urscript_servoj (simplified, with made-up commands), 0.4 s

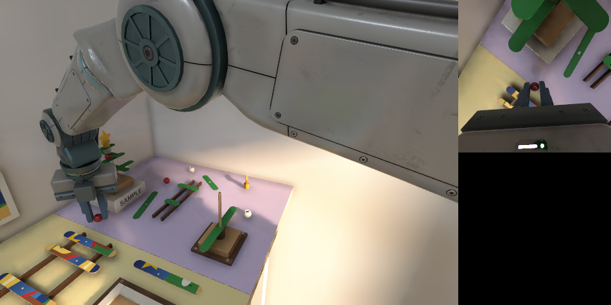R joints -33 71 -11 48 8 54 33, 700 336 40, 14 0 -99, -11 -99 -1, 19. Torso joints 560. Camera 167 274 392, 81 -42 -40, -46 -89 1
servoj([-0.5805, 1.2442, -0.1933, 0.8432, 0.1345, 0.9446, 0.5719])
rq_move(211)
set_torso([0.560])

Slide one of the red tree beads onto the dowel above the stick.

servoj([-0.5575, 0.9014, -0.1892, 1.3791, 0.1304, 0.7478, 0.4494])
rq_move(254)
